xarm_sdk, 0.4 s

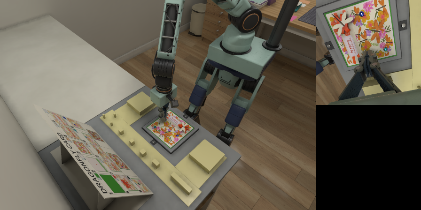R 485 -79 33, 0 0 -100, 99 -11 0, 0. Base. Camera 967 293 778, -52 -43 -74, -64 77 0
arm.set_servo_cartesian([484.7, -78.5, 32.8, -179.9, 0.1, 83.4])
arm.set_gripper_position(0)
base.move(0.0, 0.0, 0.0)

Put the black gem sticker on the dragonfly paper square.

arm.set_servo_cartesian([485.6, -78.9, 24.8, -179.9, 0.1, 83.4])
arm.set_gripper_position(1)
base.move(-0.1, 0.0, 0.0)
